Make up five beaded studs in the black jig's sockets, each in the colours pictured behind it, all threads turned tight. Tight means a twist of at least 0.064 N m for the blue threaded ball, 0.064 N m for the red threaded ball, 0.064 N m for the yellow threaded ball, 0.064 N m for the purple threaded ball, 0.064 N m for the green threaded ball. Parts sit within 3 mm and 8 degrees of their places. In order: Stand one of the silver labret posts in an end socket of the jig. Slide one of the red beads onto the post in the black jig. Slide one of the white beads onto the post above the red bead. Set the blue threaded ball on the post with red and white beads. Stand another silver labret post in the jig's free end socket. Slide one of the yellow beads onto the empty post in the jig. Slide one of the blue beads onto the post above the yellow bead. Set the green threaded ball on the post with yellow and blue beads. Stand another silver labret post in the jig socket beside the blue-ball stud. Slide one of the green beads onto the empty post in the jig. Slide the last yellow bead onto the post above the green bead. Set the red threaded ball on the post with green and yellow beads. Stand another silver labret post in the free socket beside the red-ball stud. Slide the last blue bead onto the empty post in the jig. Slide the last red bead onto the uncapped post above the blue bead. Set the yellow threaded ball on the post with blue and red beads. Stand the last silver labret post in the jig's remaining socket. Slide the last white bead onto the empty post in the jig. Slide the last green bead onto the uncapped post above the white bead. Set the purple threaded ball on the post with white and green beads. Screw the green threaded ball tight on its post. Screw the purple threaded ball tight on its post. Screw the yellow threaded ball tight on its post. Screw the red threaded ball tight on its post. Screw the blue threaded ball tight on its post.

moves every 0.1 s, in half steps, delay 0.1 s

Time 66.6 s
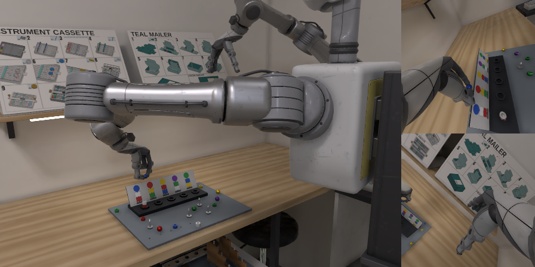C513 R519516560500600500427501568104t509490633i525612635m507613635r489613631e609489588 L449605516519598493464501407003t517463623i519437624m507453572r489455564e443522417

L504496468501442502500r500499499e512428475
L504496475502452499500e509458474
L511498480500460497500e501516456
L511500480500462500500
L505500479501462502500
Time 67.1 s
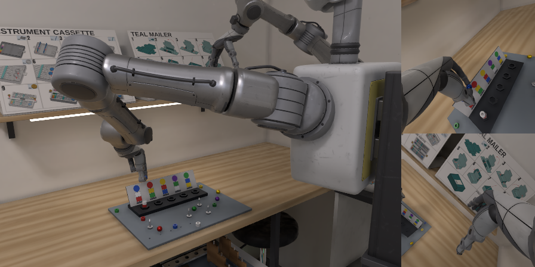C513 R520516560500600500427500568104t509490633i525612635m507613635r489613631e609489587 L450604509521598503512500401003t517463622i519437624m507452570r489454562e445510406

L504502475503450500500
L506504467500428500500
L505508462500412500500
L505512462501406502500
L506520467501406502500
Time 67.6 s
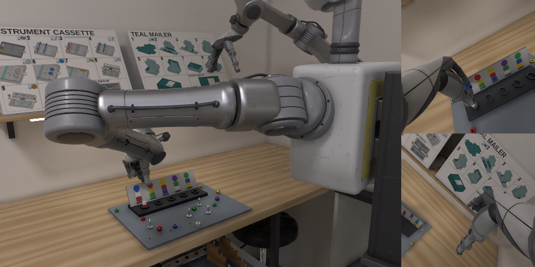C513 R520516560500600500427500568104t509490633i525612635m507613635r489613631e609489587 L451605501516598513563500422003t517463622i519437624m507452570r489454562e446528391

L506528474500408503500
L506532481498414501500e493564571
L505534489498422501500e496558581
L505526497497444502500
L504512499497474502500
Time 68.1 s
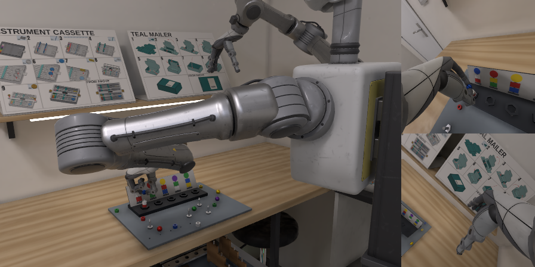C513 R519516560500600500427500568104t509490633i525612635m507613635r489613631e609489587 L451612496501598522600501491003t517463622i519437624m507452570r489454562e445545401

L503502498t500495498
Li500504498
L502500499497500500500t500496499i500504499m500501501r500501501
Lt500496499m500501502r500501502
Lt500496499
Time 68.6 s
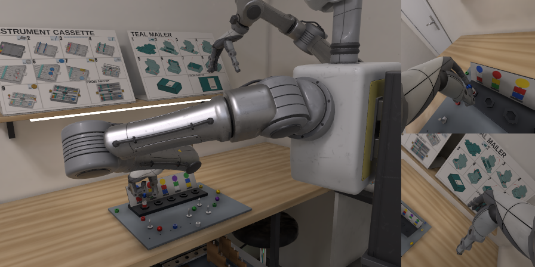C513 R520516560500600500427500568104t509490633i525612635m507613635r489613631e609489587 L451614495498598521600502502003t517463622i519436624m507452570r489454562e445548405

L502498499t500496499m500500502
L500502497
L499504498
L500506500
L502508499
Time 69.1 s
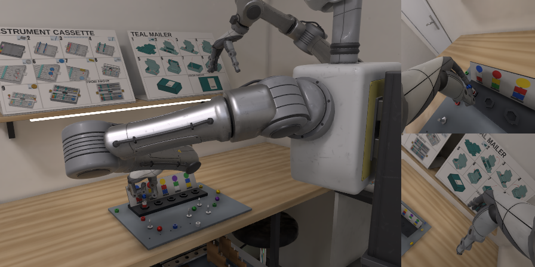C513 R520516560500600500427500568104t509490633i525612635m507613635r489613631e609489587 L451615495498598520600501502003t517463623i518436625m507453573r489455564e445548405

L502508499
L502504499
L502502499
L502502499500506500500
L502502499500516500500
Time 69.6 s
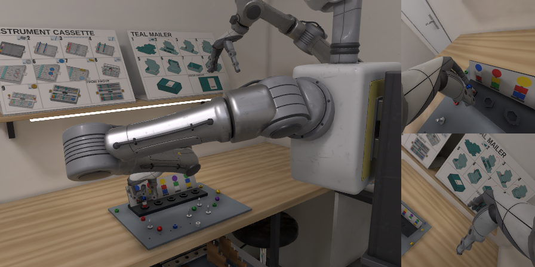C513 R520516560500600500427500568104t509490633i525612635m507613635r489613631e609489587 L451616495498598520600501502003t517463623i518436625m507452573r489455564e445549405

L502500499500530500500
L499500498500540500500
L499500498502548499500t500495499i501505498e502470454
L499500498502554499500t500495498m500500499
L500500500502558499500t500494498i501506497r500500499
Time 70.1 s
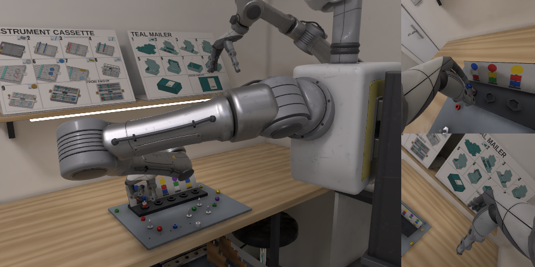C513 R520516560500600500427500568104t509490633i525612635m507613635r489613631e609489587 L451616495505598519595501469003t517463622i519436624m507452573r489455564e446543395

L500500500502560499500t500494498m500500498e506466459
L498498501502562499500t500494499r500499498
L498498501502562499500t500494499m500499498
L500498500502560499500t500494499
L500498500502556499500t500494498
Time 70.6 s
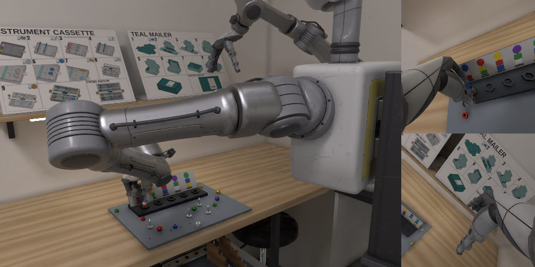C513 R520516560500600500427500568104t509490633i525612635m507613635r489613631e609489588 L451617496514598515569501428003t517463622i519437624m507452571r489454562e447536387

L501500502502546499500t500494498e495460513
L501498502501534502500t500494498
L500498500501522502500t500494498
Lt500495499
L502498499t500496499i501504499m500501501r500501501
